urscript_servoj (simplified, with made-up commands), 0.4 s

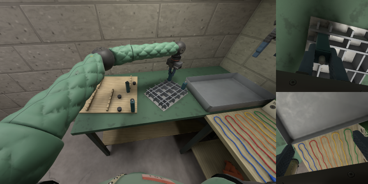R joints -3 109 9 97 109 -93 9, 624 -714 350, 0 0 -100, 0 -100 0, 110. L joints 90 -4 -92 68 89 -87 18, 810 -307 118, 3 0 -100, -82 -58 -2, 24. Torso joints 596. Base. Head -2 43. Camera 145 -11 559, 72 -2 -69, -3 -100 -1
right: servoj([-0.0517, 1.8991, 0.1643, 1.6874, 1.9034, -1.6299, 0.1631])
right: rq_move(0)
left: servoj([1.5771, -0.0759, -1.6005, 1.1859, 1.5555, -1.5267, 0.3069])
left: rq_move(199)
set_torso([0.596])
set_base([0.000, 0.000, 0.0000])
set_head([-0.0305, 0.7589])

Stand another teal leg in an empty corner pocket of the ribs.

right: servoj([-0.0498, 1.8987, 0.1638, 1.6886, 1.9031, -1.6307, 0.1640])
left: servoj([1.5500, -0.0859, -1.6058, 1.1579, 1.5516, -1.5259, 0.2900])
left: rq_move(255)
set_base([0.000, 0.000, 0.0001])
